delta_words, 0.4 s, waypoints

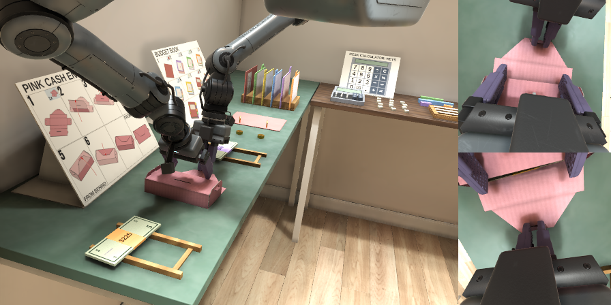R -24 463 1049, -9 97 -22, -93 0 37, 12. L -60 436 972, 22 81 54, 92 0 -39, 91. Base. Camera 489, 3 37 93, 100 -9 0

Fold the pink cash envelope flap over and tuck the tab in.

R right 1 up 1 away 3 tipaway 0 L right 2 down 7 near 2 tipaway 0 open 1 B500500500
